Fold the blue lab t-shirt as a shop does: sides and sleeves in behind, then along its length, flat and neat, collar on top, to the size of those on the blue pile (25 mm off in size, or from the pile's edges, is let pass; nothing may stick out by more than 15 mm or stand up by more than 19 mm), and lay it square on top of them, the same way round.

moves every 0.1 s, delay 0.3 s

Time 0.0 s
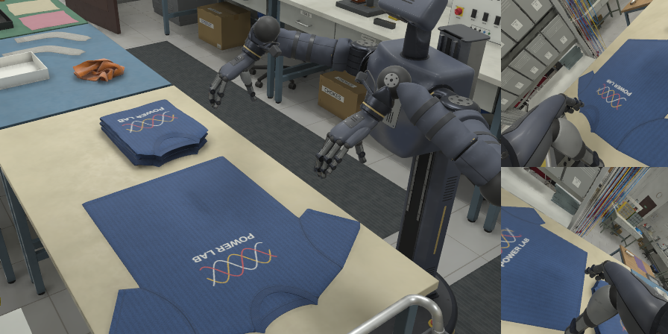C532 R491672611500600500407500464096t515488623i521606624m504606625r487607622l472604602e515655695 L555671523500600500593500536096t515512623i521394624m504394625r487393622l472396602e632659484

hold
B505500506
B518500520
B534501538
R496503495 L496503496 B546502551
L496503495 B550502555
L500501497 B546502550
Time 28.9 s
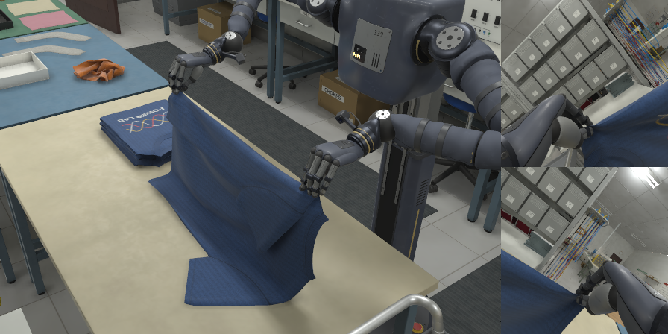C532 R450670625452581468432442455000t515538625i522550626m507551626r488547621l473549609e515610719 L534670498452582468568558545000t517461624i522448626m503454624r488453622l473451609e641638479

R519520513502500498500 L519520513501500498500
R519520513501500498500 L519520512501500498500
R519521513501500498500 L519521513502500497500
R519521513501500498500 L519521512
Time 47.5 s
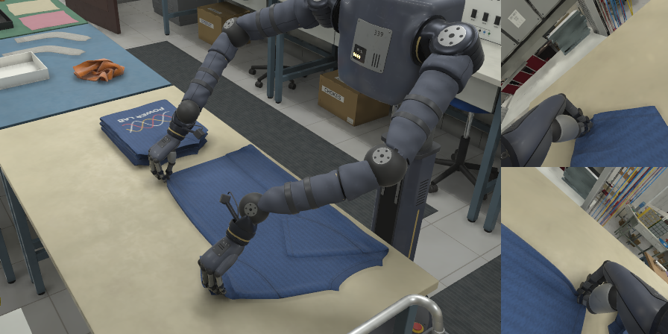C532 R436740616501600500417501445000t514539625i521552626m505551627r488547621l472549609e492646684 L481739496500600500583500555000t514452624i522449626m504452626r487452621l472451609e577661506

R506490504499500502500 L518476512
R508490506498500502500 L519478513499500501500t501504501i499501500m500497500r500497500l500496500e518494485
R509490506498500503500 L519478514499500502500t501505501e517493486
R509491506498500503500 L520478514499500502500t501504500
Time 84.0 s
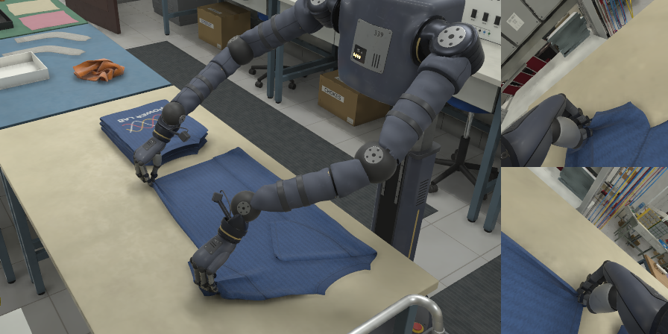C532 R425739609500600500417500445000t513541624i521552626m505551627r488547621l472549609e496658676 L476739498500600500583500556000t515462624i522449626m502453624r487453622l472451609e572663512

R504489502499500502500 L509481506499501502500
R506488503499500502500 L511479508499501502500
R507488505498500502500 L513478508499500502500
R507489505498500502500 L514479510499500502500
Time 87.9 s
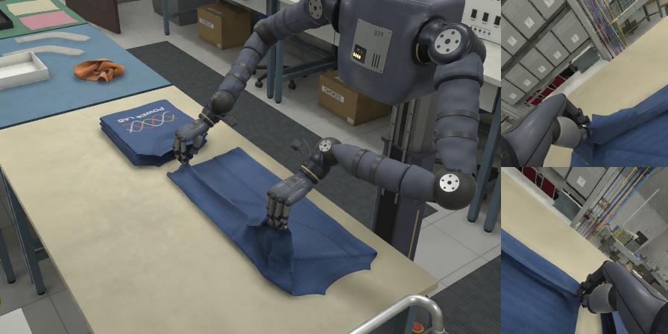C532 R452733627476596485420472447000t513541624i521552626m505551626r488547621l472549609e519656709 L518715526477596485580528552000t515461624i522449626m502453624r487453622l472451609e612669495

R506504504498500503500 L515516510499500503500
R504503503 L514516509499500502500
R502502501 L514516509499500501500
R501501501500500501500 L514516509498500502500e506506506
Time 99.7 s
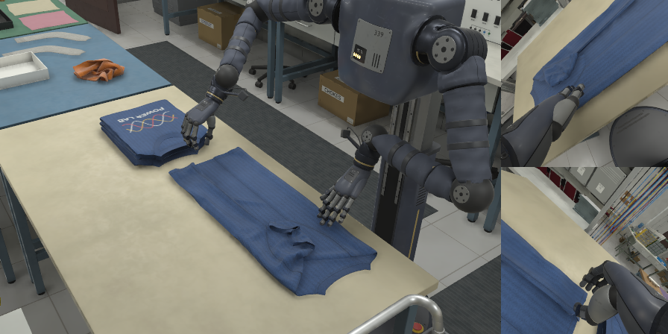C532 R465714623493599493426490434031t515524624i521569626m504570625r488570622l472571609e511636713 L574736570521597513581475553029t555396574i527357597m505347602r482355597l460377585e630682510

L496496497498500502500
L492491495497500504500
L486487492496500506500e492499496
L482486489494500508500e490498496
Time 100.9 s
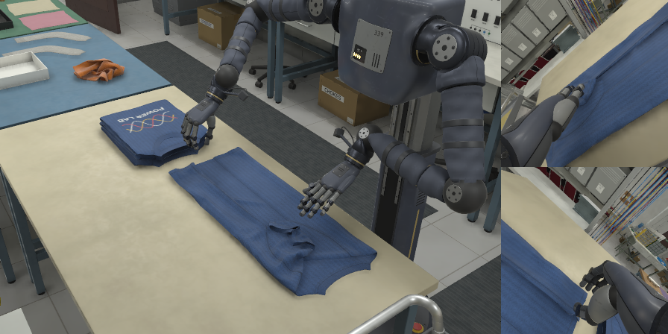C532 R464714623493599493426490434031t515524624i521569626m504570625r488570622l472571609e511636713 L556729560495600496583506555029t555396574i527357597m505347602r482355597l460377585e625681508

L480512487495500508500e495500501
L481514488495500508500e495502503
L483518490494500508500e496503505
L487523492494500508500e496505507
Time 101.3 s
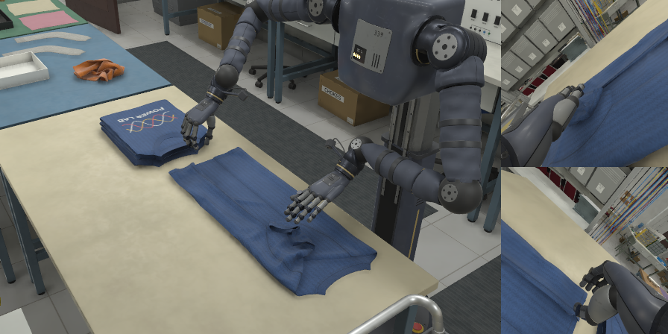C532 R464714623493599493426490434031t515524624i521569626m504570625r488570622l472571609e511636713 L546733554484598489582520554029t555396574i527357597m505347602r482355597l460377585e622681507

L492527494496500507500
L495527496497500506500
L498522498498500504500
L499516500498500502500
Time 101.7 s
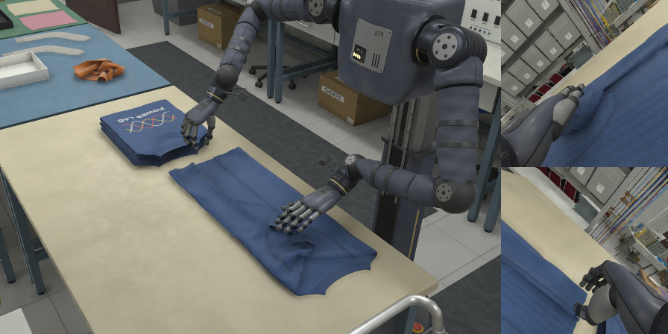C532 R464714623493599493426490434031t515524624i521569626m504570625r488570622l472571609e511636713 L539742549473594481579533552029t555396574i527357597m505347602r482355597l460377585e620682509

L499508500
L500503500
hold
hold
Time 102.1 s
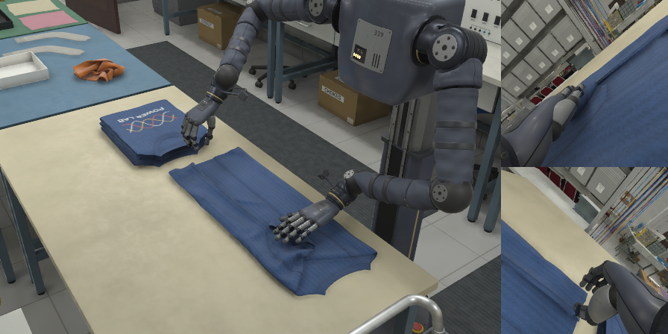C532 R465714623493599493426490434031t515524624i521569626m504570625r488570622l472571609e511636713 L538750549468592478577539551029t555396574i527357597m505347602r482355597l460377585e620685513

hold
L501501500
L500503500
L500504500
L500503500
L501503500
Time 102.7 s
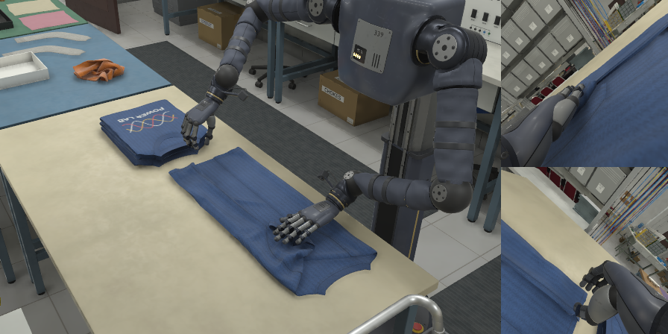C532 R464714623493599493426490434031t515524624i521569626m504570625r488570622l472571609e511636713 L538751548468592478577539551029t555396574i527357597m505347602r482355597l460377585e620685513

L501504500
L501504501
L500503501
L500503500
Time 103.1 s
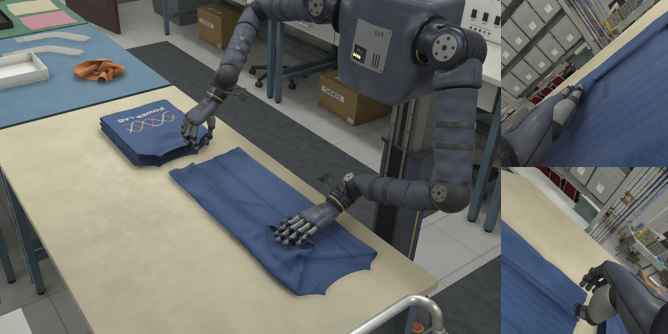C532 R464714623493599493426490434031t515524624i521569626m504570625r488570622l472571609e511636713 L538752548468592478577539551029t555396574i527357597m505347602r482355597l460377585e620685514

L500503500
L501504500
L501504500
L500504500
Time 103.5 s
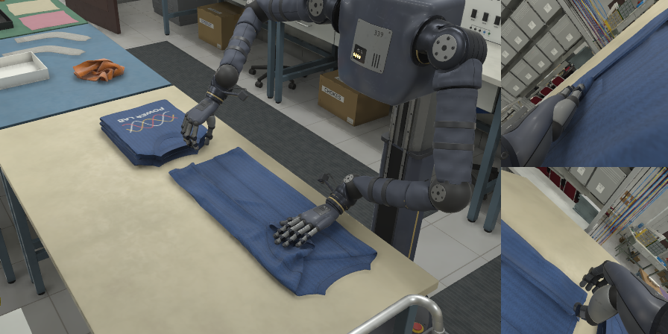C532 R464714623493599493426490434031t515524624i521569626m504570625r488570622l472571609e511636713 L538754549468592478577539551029t555396574i527357597m505347602r482355597l460377585e619686515

L500503500
hold
hold
hold
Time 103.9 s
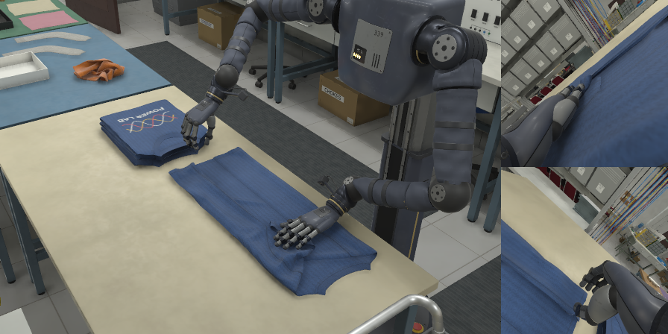C532 R464714623493599493426490434031t515524624i521569626m504570625r488570622l472571609e511636713 L538755549468592478577539551030t555396574i527357596m505347602r482355597l460377585e619686515

L500492500501500500500
L500482500502500499500
L499471499503500497500
L500463499503500496500e501490484
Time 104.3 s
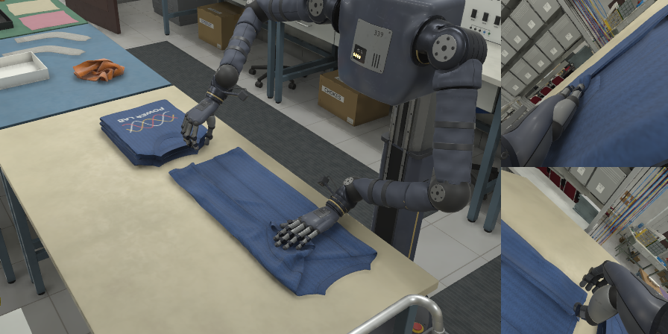C532 R464714623493599493426490434031t515524624i521569626m504570625r488570622l472571609e511636713 L538756549468592478577539551030t555396574i527357596m505346602r482355597l460377585e619686516

L503460497504500494500e501488482
L507461495505500492500e503486481
L512463492506500491500e507484480
L516466489506500492500e510483479
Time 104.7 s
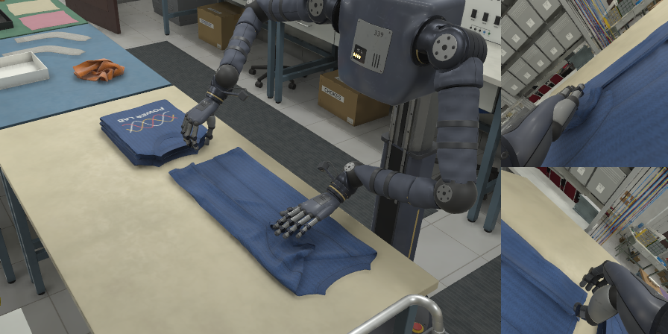C532 R465714623493599493426490434031t515524624i521569626m504570625r488570622l472571609e511636713 L538742549472594482579533552030t555396574i527357596m505346602r482355597l460377585e621683511

L521469487505500492500e513481479
L522472486505500492500e514480479
L519478487504500494500e513482483
L514485491503500496500e511486488
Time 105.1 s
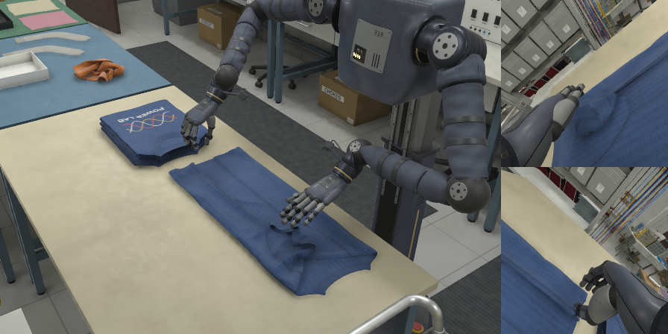C532 R464714623493599493426490434031t515524624i521569626m504570625r488570622l472571609e511636713 L545727545484598490582519554030t555396574i527357596m505346602r482355597l460377585e624676502

L508492495
hold
hold
hold
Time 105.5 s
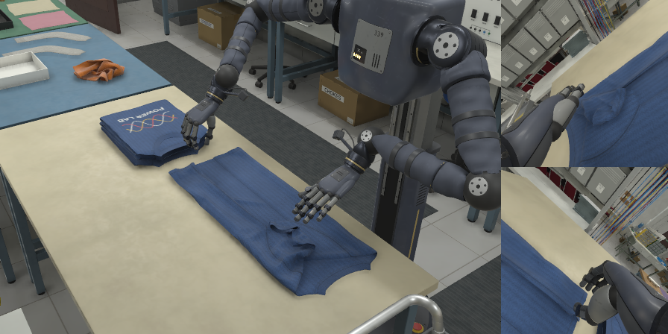C532 R464714623493599493426490434031t515524624i521569626m504570625r488570622l472571609e511636713 L552718540492600496583509555030t555396574i527357596m505346602r482355597l460377585e629669494

Lt504502501i500501502
Lt519519512i498509511m500507507r501502503l500500501
Lt522548530i496522520m499518515r502511511l502502504
Lt500576544i495532523m499534520r503520517l505507509
Lt457591540i496524515m499535516r504529519l509514514
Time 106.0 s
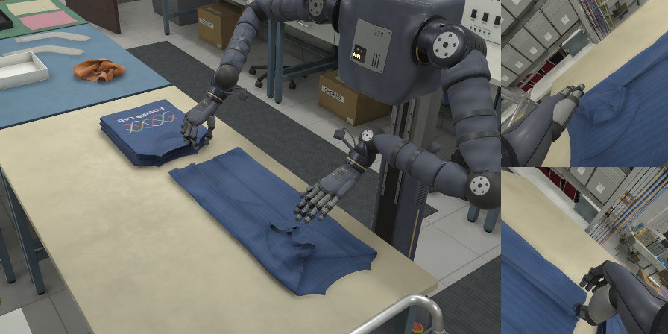C532 R464714623493599493426490434031t515524624i521569626m504570625r488570622l472571609e511636713 L553718540492600496583509555030t557397575i527357597m505347602r482355597l460377585e630668494

Lt445573522i498518509m500526509r503521512l510515513
Lt457544505i499508504m500515503r502517507
Lt481520497r501510503
Lt489507498l501503502
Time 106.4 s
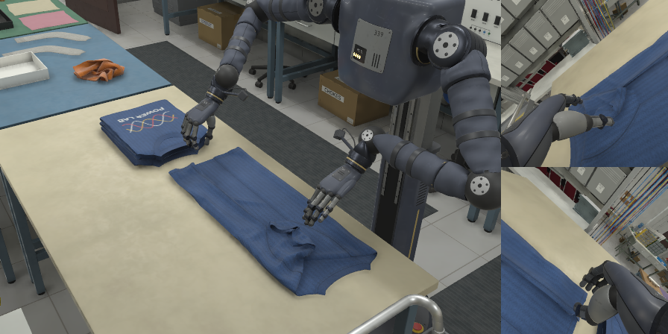C532 R464714623493599493426490434031t515524624i521569626m504570625r488570622l472571609e511636713 L553718540492600495583509555081t551482624i521388621m504383623r486380617l467387596e630668494

hold
L495500500501500498500
L487500500502500496500l501500500
L477501500504500493500
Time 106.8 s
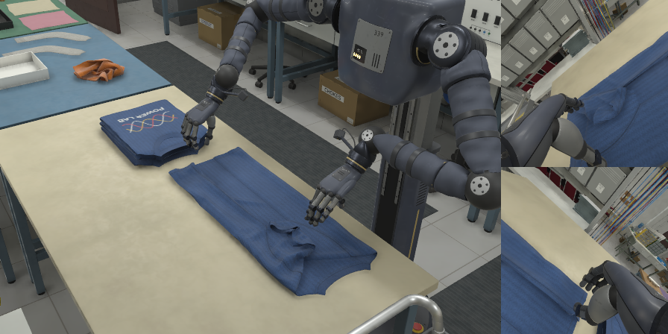C532 R464714623493599493426490434031t515524624i521569626m504570625r488570622l472571609e511636713 L553718540492600496583509555096t518512623i521394624m504393625r487393621l471395602e630668494

L470502500507500489500
L469502500508500488500
L472503500508500488500
L478506500509500487500e471498502
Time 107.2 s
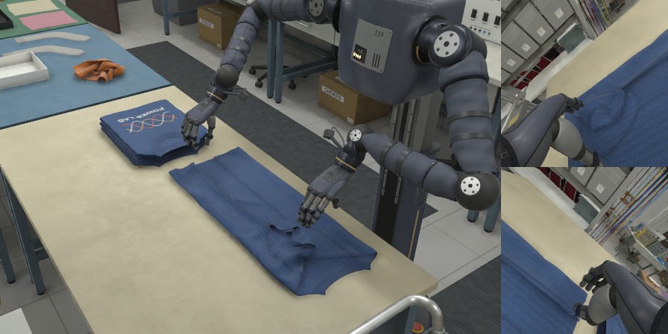C532 R465714623493599493426490434031t515524624i521569626m504570625r488570622l472571609e511636713 L546719541500600500583500555096t515512623i521394624m504393625r487393621l472396602e624669495

L483510500509500487500e476498502
L489518499507500490500e484501505
L493527500505500492500
L497528500504500494500
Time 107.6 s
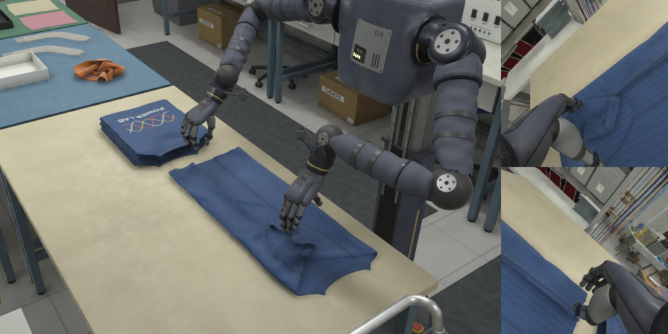C532 R464714623493599493426490434031t515524624i521569626m504570625r488570622l472571609e511636713 L536721541520597513581476554096t515512623i521394624m504393625r487393621l472396602e610670496

L499522500503500497500
L500512500501500499500
L501504500
hold
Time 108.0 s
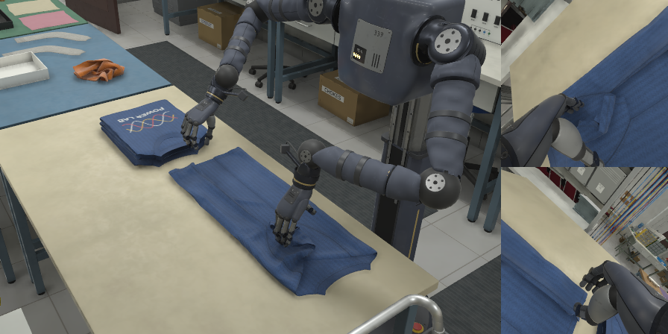C532 R464714623493599493426490434031t515524624i521569626m504570625r488570622l472571609e511636713 L533731541531593520577463551096t515512623i521394624m504393625r487393621l472396602e605671499

L500500500
hold
L502500501
L504500503
L508499505501500499500
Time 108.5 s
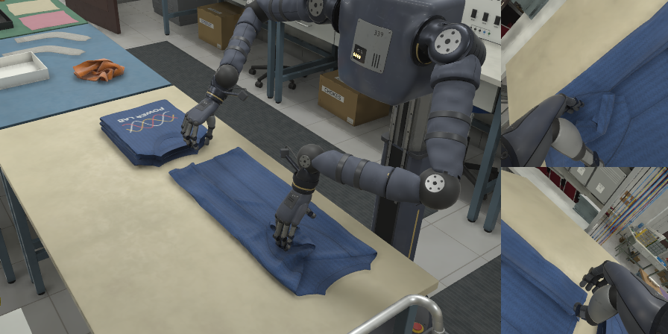C532 R464714623493599493426490434031t515524624i521569626m504570625r488570622l472571609e511636713 L533733541531593520577463551096t515512623i521394624m504393625r487393621l472396602e605672500

L511499507
L512499508501500499500
L512500508
L512500507501500499500
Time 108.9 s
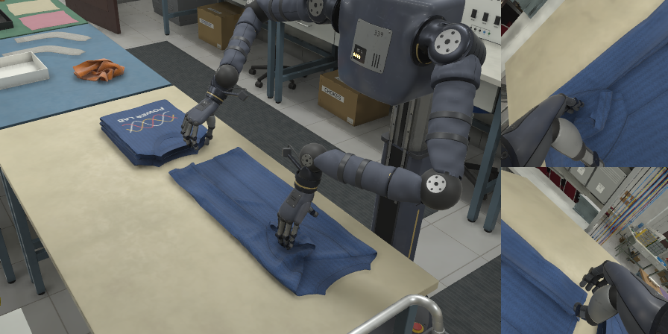C532 R464714623493599493426490434031t515524624i521569626m504570625r488570622l472571609e511636713 L536733543532592521577462551096t515512623i521394624m504393625r487393621l472396602e606672500

L512499507
L510499507
L508500506500500499500
L505500503
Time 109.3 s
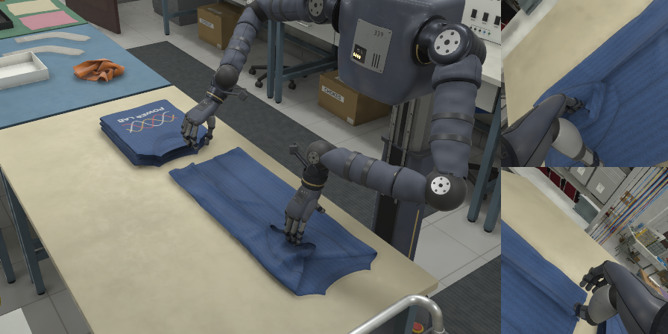C532 R464714623493599493426490434031t515524624i521569626m504570625r488570622l472571609e511636713 L541733546533592522577460551096t515512623i521394624m504393625r487393621l472396602e609673500

hold
hold
hold
hold
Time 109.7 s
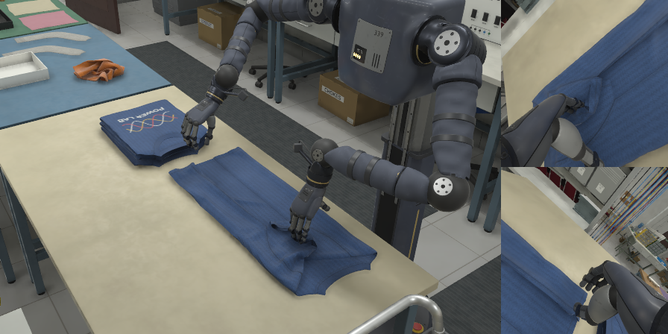C532 R464714623493599493426490434031t515524624i521569626m504570625r488570622l472571609e511636713 L544733548534591522576460550096t515512623i521394624m504393625r487393621l472396602e611674500

L502500502
L505500504
L509500506e503499499
L512500508e504499499
L512500508
L512500508
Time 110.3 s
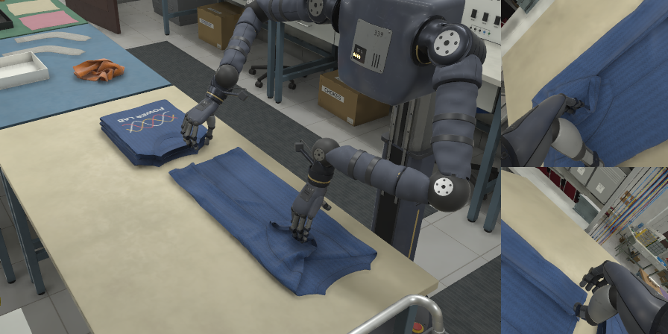C532 R464714623493599493426490434031t515524624i521569626m504570625r488570622l472571609e511636713 L545733549534591522576460551096t515512623i521394624m504393625r487393621l472396602e611674500

L512500508
L512500508
L510500506
L507500505501499500500
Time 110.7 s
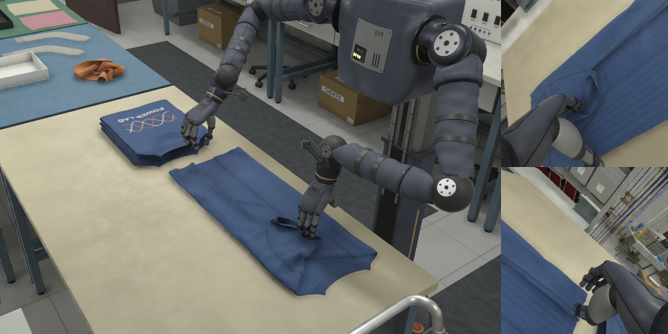C532 R464714623493599493426490434031t515524624i521569626m504570625r488570622l472571609e511636713 L550733553534591522576460550096t515512623i521394624m504393625r487393621l472396602e613674500

hold
hold
L500500500
hold
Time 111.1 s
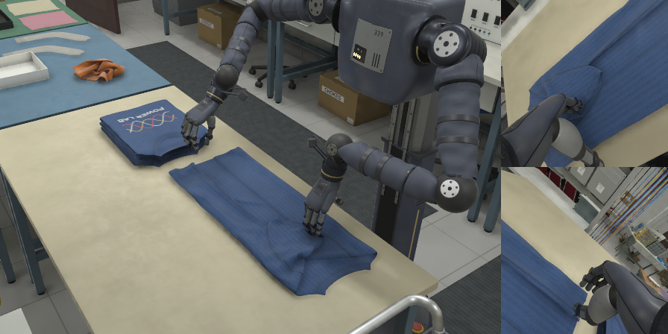C532 R465714623493599493426490434031t515524624i521569626m504570625r488570622l472571609e511636713 L554733555534591523576459551096t515512623i521394624m504393625r487393621l472396602e616675501

L501500500
L504500501
L507500503
L511501505499501501500
L514502507
L516501507499500501500
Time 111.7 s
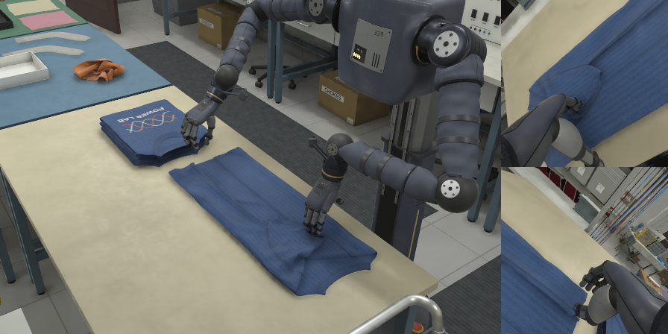C532 R464714623493599493426490434031t515524624i521569626m504570625r488570622l472571609e511636713 L555733556534591523576459551096t515512623i521394624m504393625r487393621l472396602e617675501

L516501507499500501500
L513501506
L509501504499500500500
hold
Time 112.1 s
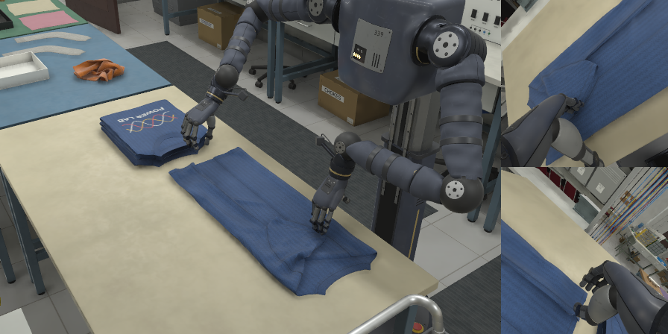C532 R464714623493599493426490434031t515524624i521569626m504570625r488570622l472571609e511636713 L560733558532592522577461551096t515512623i521394624m504393625r487393621l472396602e620676502

hold
L500500500
hold
L500499500500501501500
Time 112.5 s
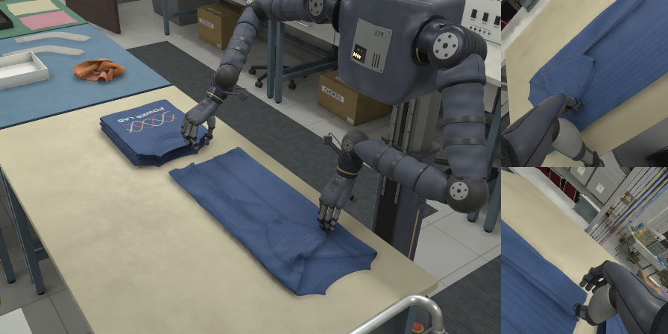C532 R465714623493599493426490434031t515524624i521569626m504570625r488570622l472571609e511636713 L564734560532593521577462551096t515512623i521394624m504393625r487393621l472396602e623677502

L502493499500503501500
L503486498499506502500e499492491
L504481496499510502500
L505481495499514502500
L504486493500515502500
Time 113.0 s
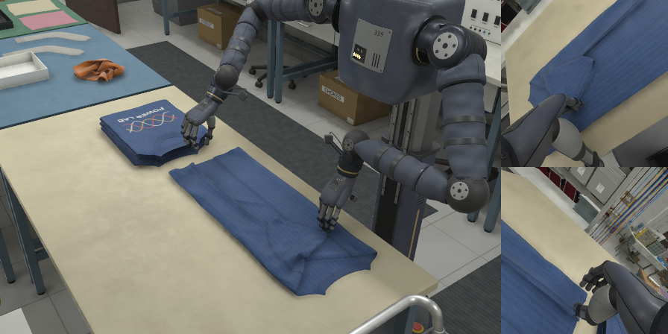C532 R464714623493599493426490434031t515524624i521569626m504570625r488570622l472571609e511636713 L565733560532593520578463550096t515512623i521394624m504393625r487393621l472396602e623676502

L501491492500515501500
L500493491500515500500
L498494490500515500500
L496495490500515500500
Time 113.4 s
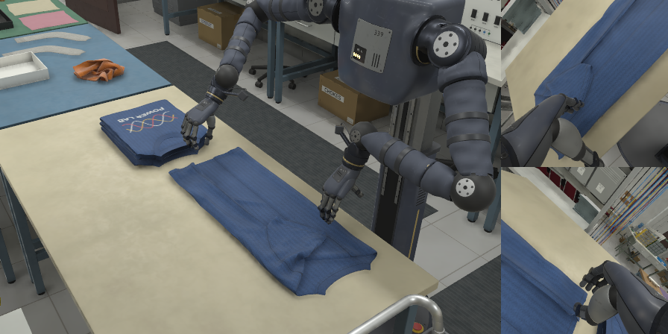C532 R464714623493599493426490434031t515524624i521569626m504570625r488570622l472571609e511636713 L566725557531594513587466535096t515512623i521394624m504393625r487393621l472396602e624671496

L494496488500515500500
L493496487500515500500
L491496485500515500500
L489496485500515500500
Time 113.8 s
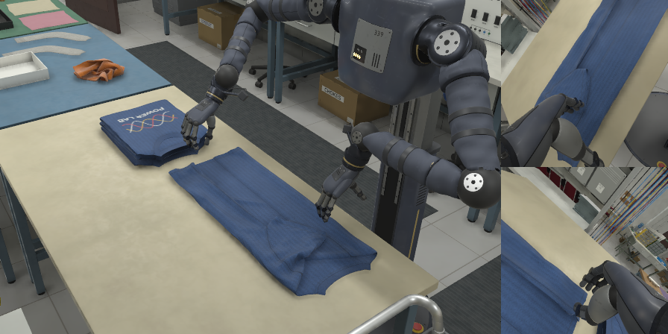C532 R464714623493599493426490434031t515524624i521569626m504570625r488570622l472571609e511636713 L565723553533594505593466514096t515512623i521394624m504393625r487393621l472396602e624665491

L487497484500515500500
L486498482500515500500
L484498481500515500500e491485491
L482498481500515500500
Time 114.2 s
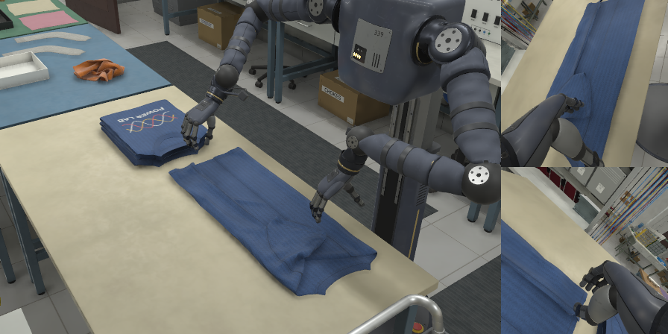C532 R465714623493599493426490434031t515524624i521569626m504570625r488570622l472571609e511636713 L561721547534594497594466492096t515512623i521394624m504393625r487393621l472396602e623659487

L480498480500515500500
L479498479500515500500
L478499479500514500500
L481500482500511500500
